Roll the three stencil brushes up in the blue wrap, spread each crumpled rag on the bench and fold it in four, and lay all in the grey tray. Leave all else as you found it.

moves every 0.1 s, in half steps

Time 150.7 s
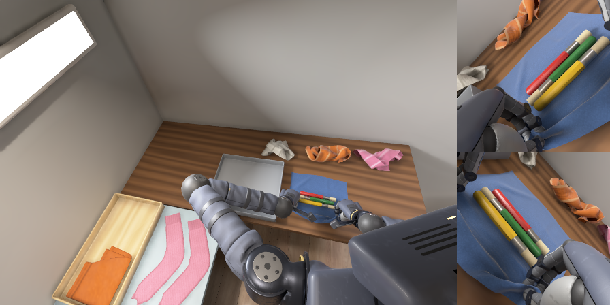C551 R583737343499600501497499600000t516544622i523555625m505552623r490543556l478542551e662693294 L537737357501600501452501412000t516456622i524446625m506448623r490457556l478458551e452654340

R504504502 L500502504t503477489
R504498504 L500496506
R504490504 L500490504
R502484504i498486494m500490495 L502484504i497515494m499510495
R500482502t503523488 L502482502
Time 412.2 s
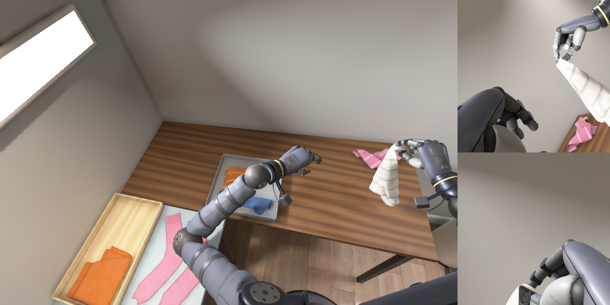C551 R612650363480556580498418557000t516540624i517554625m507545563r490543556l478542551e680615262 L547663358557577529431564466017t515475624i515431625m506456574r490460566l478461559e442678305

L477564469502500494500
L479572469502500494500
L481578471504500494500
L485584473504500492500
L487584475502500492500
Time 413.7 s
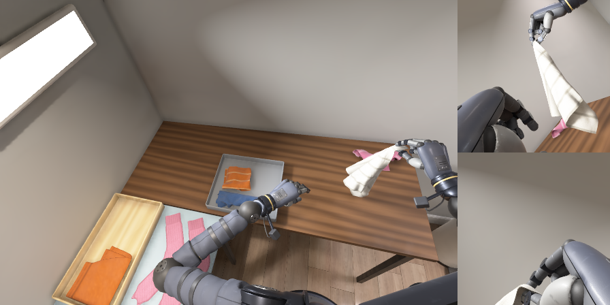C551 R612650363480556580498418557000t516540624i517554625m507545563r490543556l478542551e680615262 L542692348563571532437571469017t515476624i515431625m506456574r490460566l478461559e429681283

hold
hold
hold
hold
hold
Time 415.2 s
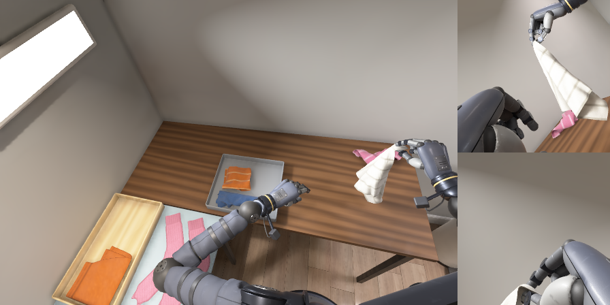C551 R612650363480556580498418557000t516540624i517554625m507545563r490543556l478542551e680615262 L542692348563571532437571469017t515476624i515431625m506456574r490460566l478461559e429681283

hold
hold
hold
hold
hold
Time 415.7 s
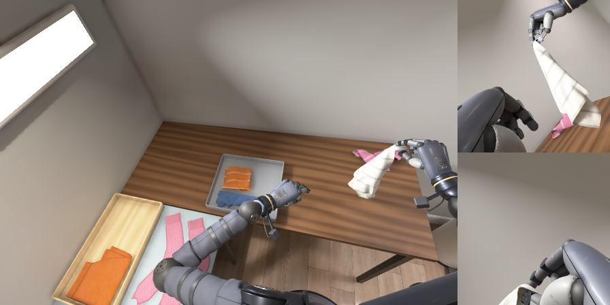C551 R612650363480556580498418557000t516540624i517554625m507545563r490543556l478542551e680615262 L542692348563571532437571469017t515476624i515431625m506456574r490460566l478461559e429681283

hold
hold
hold
hold
hold
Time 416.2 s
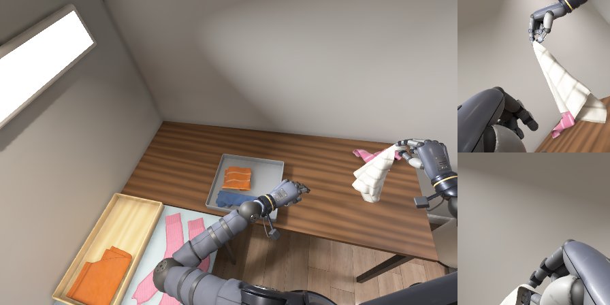C551 R612650363480556580498418557000t516540624i517554625m507545563r490543556l478542551e680615262 L542692348563571532437571469017t515476624i515431625m506456574r490460566l478461559e429681283

hold
hold
hold
hold
hold
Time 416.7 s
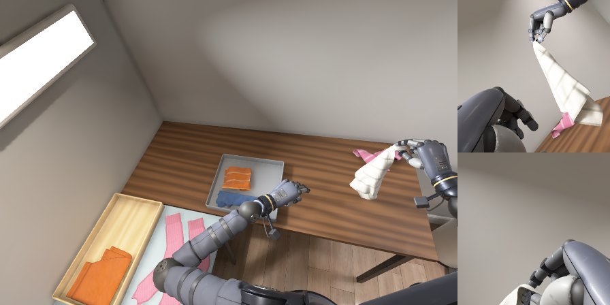C551 R612650363480556580498418557000t516540624i517554625m507545563r490543556l478542551e680615262 L542692348563571532437571469017t515476624i515431625m506456574r490460566l478461559e429681283

hold
hold
hold
hold
hold
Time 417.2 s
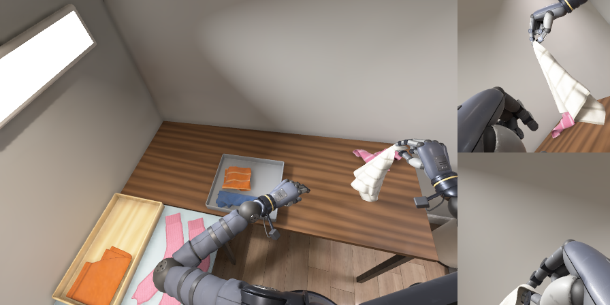C551 R612650363480556580498418557000t516540624i517554625m507545563r490543556l478542551e680615262 L542692348563571532437571469017t515476624i515431625m506456574r490460566l478461559e429681283

hold
hold
hold
hold
hold
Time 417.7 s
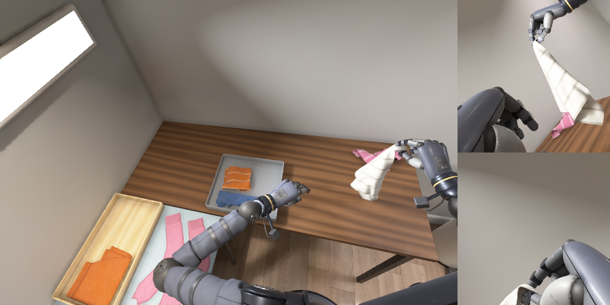C551 R612650363480556580498418557000t516540624i517554625m507545563r490543556l478542551e680615262 L542692348563571532437571469017t515476624i515431625m506456574r490460566l478461559e429681283

hold
hold
hold
hold
hold
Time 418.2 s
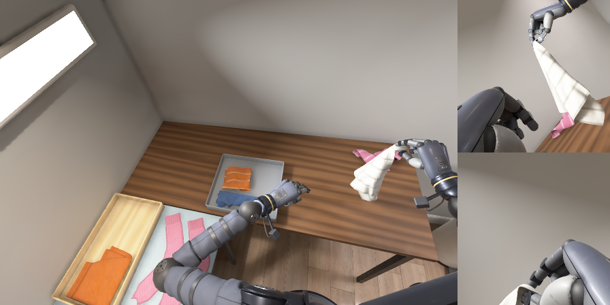C551 R612650363480556580498418557000t516540624i517554625m507545563r490543556l478542551e680615262 L542692348563571532437571469017t515476624i515431625m506456574r490460566l478461559e429681283

hold
hold
hold
hold
hold
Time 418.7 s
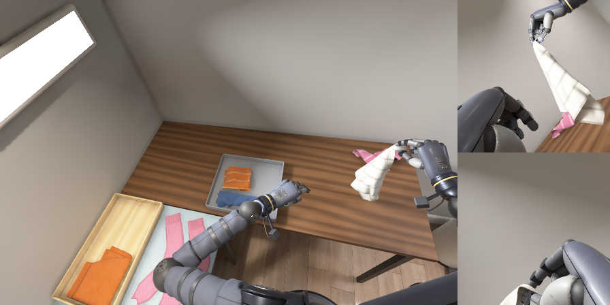C551 R612650363480556580498418557000t516540624i517554625m507545563r490543556l478542551e680615262 L542692348563571532437571469017t515476624i515431625m506456574r490460566l478461559e429681283

hold
hold
hold
hold
hold
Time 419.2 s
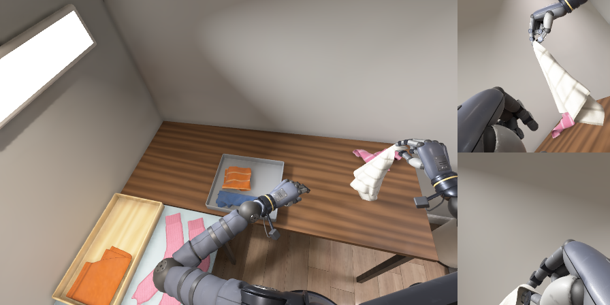C551 R612650363480556580498418557000t516540624i517554625m507545563r490543556l478542551e680615262 L542692348563571532437571469017t515476624i515431625m506456574r490460566l478461559e429681283

hold
hold
hold
hold
hold
